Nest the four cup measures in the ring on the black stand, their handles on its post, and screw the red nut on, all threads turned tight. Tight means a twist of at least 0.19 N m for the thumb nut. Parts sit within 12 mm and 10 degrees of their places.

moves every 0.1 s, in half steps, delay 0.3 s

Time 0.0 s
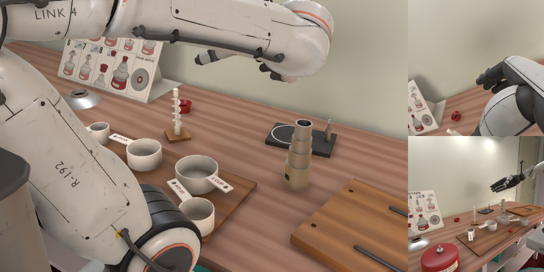C530 R514566445438543565575510565136t521485675i530648677m506649678r482650673l460647646e449517322

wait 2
Ri501500500m501500500r500485502l500497502
Ri503500500m502500500r501441491l502469509
Rm503500500r502416458l509424494
Ri503501500r503427424l511413455
Rr501465432l506443432
Rr501493463l502483450
Rl501500480
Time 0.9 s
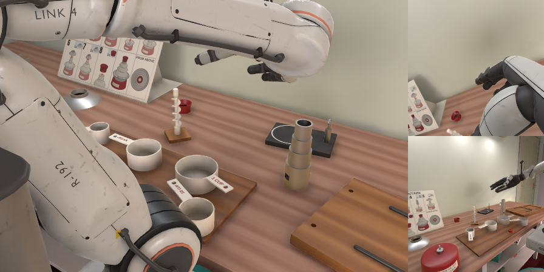C530 R514566445438543565575510565136t521485675i532648677m508649678r483591663l463612655e449517322

Rr501501498l501502494
B498503500
Rl500501496 B492512500
B484524500
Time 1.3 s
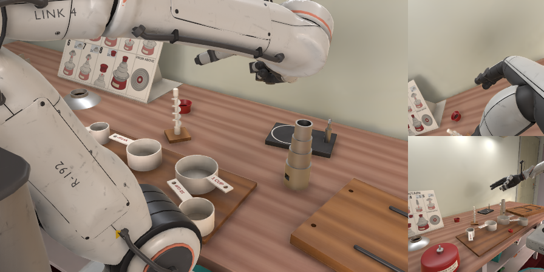C530 R514566445438543565575510565136t521484675i534648677m509649678r485557595l469554590e449517322

B477535500
B472544500
B468549500
B467551500
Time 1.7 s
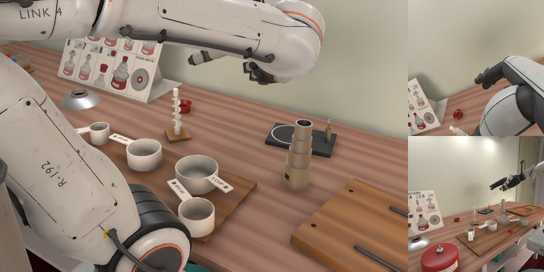C530 R509566445437543565575510566136t521484675i534648677m509649678r486557594l469555585e443517322

B468549500
R503500499 B470545500
B474539500
B481529500
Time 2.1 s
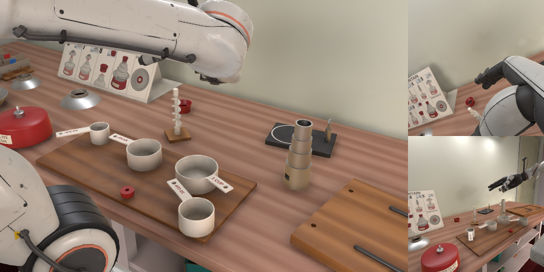C530 R484566445437543565575510566136t521484675i534648677m509649678r486557594l469555585e419517321

B488519500
hold
hold
R504500500500500500500i500499500 B500500500
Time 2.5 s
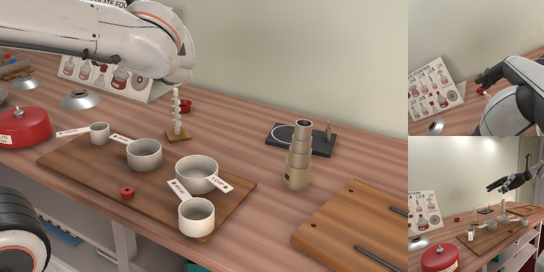C530 R463566444438543565575510565136t521484675i534648677m509649678r486557594l469555585e398517321

R505498496498498492500t500506502i500494501m500494500
R507496490493496483500t500511502i500489501m500488500
R518494487488494475500t500511501i500493499m500488500
R521492486486492472500t500511500i500496498m500488500
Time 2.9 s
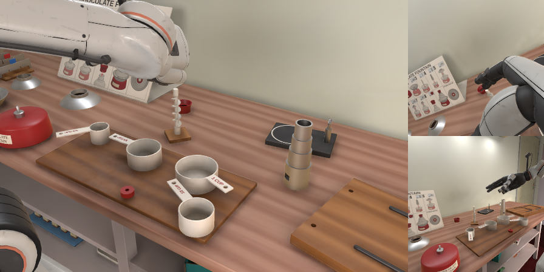C530 R462566444438543565575510565136t521484675i534647678m509649678r486557594l469555585e396517321

R522492485485490469500t500509499i500495498m500488500
R523494483485490469500t500511500i500490500m500488500
R523494483485488469500t500512500i500488500m500488500
R523494483484488471500t500512500i500487500m500488500
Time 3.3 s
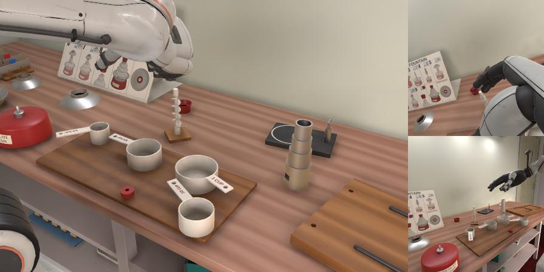C530 R465566441444558559573502568117t522497677i533635678m509636678r486557594l469555585e395517321

R520494484484488471500t500511500i500489500m500488500
R519494485482488470500t500510500i500488500m500488500
R519496485481488472500t500510500i500488500m500488500
R522496485483486473500t500510500i500488500m500488500
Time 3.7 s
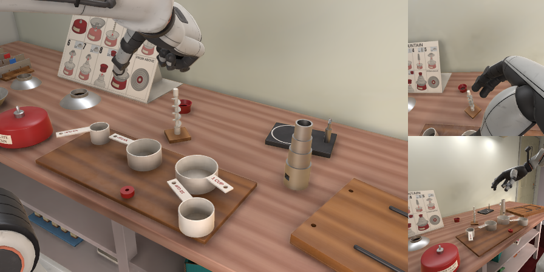C530 R470566437455576547567495574089t522511677i533622678m509620678r486557594l469555585e395517321

R523496483483486473500t500509500i500488500m500488500
R523498483480486473500t500509500i500488500m500490500
R524498481478488473500t500510500i500495500m500495500
R530498478478490473500t500510500i500495500m500497500
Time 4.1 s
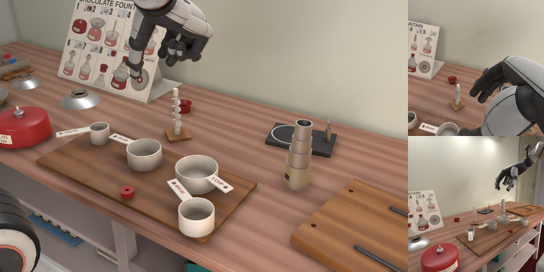C530 R475566433469589532558491581061t522523677i533607678m509605678r486557594l469555585e397516321

R539500469478494474500t500507499i500495499m500495499r500500498l501500498
R548512462476498478500t499500500i500498500m500499500r500500499l501500500
R551538459480504482500t500503500i500499500m500499500l501500500
R548564462485508490500t501513497i499495499m500495498r500500498l500501498
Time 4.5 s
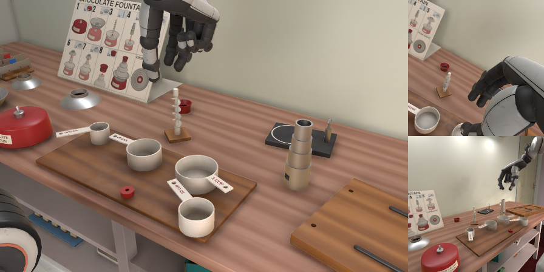C530 R482566427486598516549493587040t522535677i533597678m509596678r486557594l469555585e400515320

R531572471491506495500t500501500i500501500m500501500r500500501l500501500
R517568484t500498500r500500501l500500501
R506552494
R502536496
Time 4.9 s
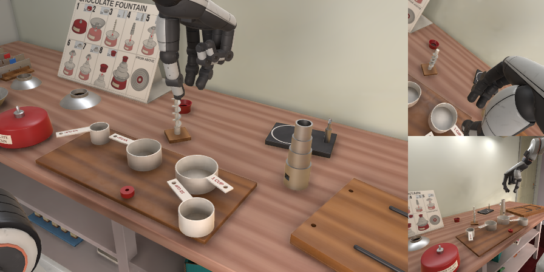C530 R493574419499600501550499586031t522540676i533593678m509593677r486557593l470555584e401515322

R501518498
R500506500
hold
hold
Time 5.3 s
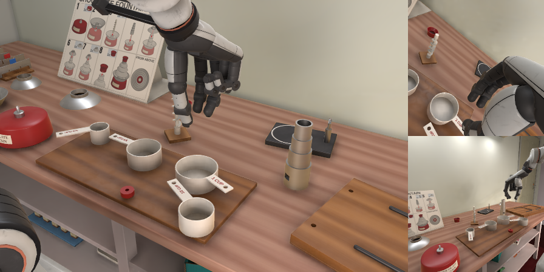C530 R495585416499600500551501586035t522539676i533595678m509595678r486557594l470555585e401514323

R513510498500510500500
R527524496500520500500
R537542495500526500500
R544556494501532498500
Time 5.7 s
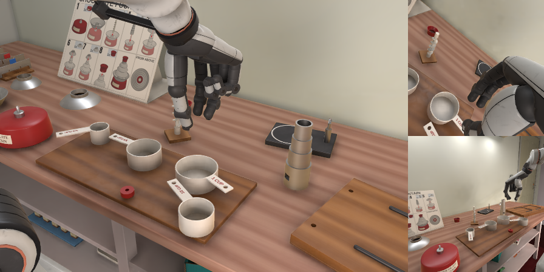C530 R495586416500600500551500586035t522539676i533595678m509595678r486557594l470555585e401514323

R542572493501532498500
R537582495499528497500
R525578495499518497500
R514568496499510497500
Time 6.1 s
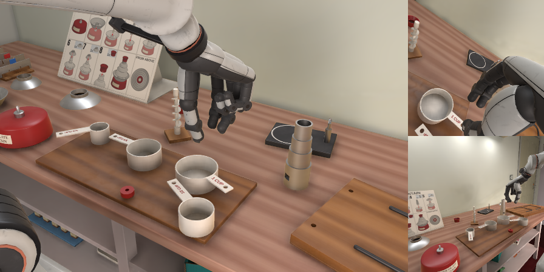C530 R502594416499600500566501575035t522539676i533595678m509595678r486557594l470555585e404513326

R505550498
R503534499501502498500
R501516498
hold
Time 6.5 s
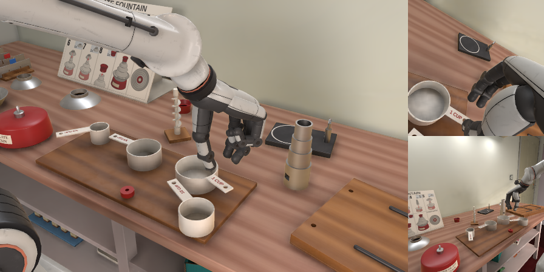C530 R508611415499600500577501564035t522539676i533595678m509595678r486557594l470555585e410511330

R500500500
hold
R500502500
R501510498
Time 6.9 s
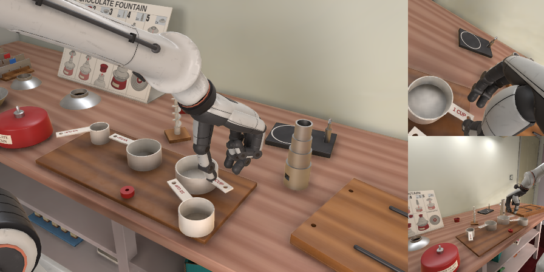C530 R508616415499600500577500563035t522539676i533595678m509595678r486557594l470555585e412510331

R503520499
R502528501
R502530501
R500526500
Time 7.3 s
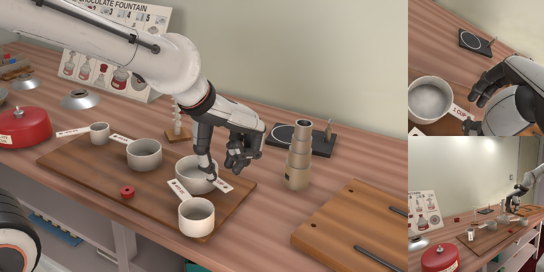C530 R509616415500600500577500563035t522539676i533595678m509595678r486557594l470555585e412510332

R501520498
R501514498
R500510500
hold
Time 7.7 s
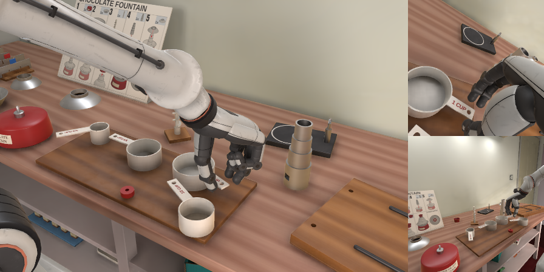C530 R509623415499600500577501563035t522539676i533595678m509595678r486557594l470555585e416509334

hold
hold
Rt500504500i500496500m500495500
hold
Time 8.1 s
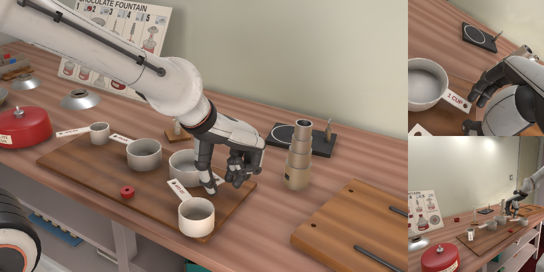C530 R509625415500600500577500563035t522539676i533595678m509595678r486557594l470555585e417509335

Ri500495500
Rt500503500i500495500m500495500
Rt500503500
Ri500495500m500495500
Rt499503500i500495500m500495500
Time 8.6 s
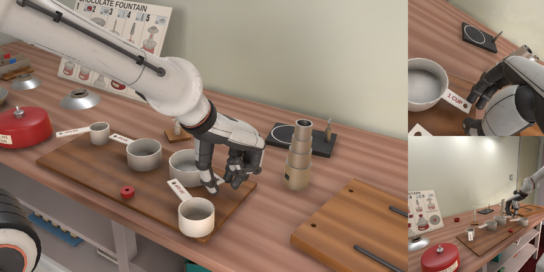C530 R509625415500600500577500563026t522542676i533590678m509590678r486557594l470555585e417509335

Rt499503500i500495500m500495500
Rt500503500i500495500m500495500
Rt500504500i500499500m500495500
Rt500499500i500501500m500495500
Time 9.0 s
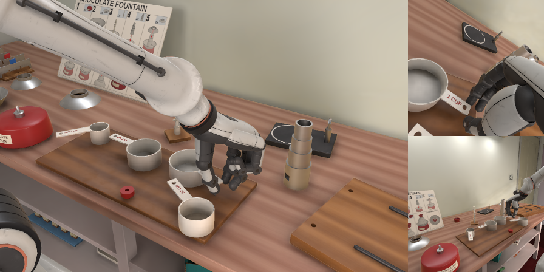C530 R509625415500600500577500563017t521545676i534585678m509584678r486557594l470555585e417509335

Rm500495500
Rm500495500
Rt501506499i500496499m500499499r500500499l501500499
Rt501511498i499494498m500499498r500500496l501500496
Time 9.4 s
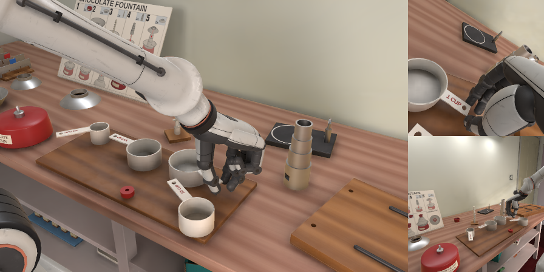C530 R509625415500600500577500563013t521547677i534584678m508577678r486557594l470555585e417509335

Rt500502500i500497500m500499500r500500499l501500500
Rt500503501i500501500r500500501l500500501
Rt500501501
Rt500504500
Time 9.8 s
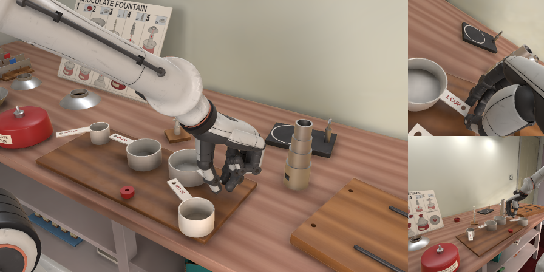C530 R509625415500600500577500563005t521552676i533581677m508575677r486557592l470556583e417509335

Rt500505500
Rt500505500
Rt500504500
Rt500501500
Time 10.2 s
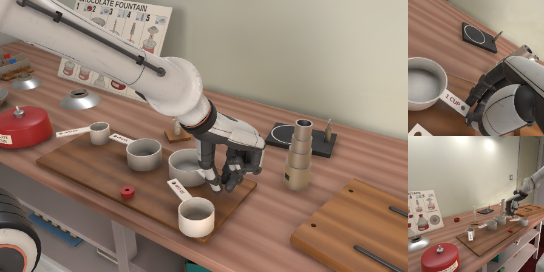C530 R509625415500600500577500563004t521553676i534583678m508573678r486557594l470555585e417509335

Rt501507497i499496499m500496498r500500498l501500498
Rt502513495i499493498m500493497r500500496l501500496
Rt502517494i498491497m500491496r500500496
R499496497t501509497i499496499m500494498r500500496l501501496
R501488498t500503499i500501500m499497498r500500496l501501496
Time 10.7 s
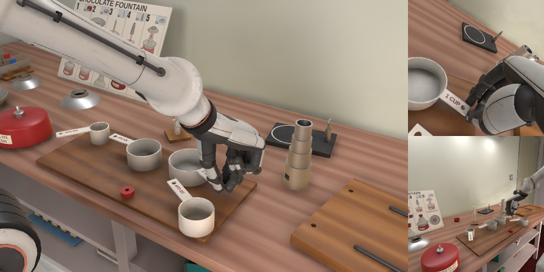C530 R509625415500600500577500563000t521558676i534583678m509573678r486557594l470555584e417509335

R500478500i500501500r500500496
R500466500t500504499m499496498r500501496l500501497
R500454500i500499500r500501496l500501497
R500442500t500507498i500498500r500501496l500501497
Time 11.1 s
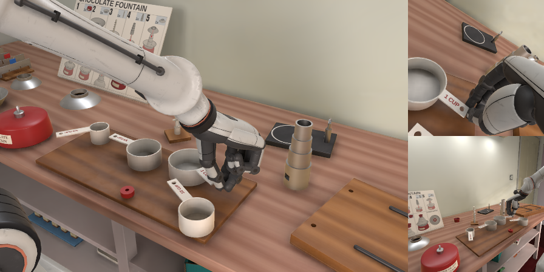C530 R509624415500600500577500563000t522561675i533578677m509572678r486557588l470556579e416509334

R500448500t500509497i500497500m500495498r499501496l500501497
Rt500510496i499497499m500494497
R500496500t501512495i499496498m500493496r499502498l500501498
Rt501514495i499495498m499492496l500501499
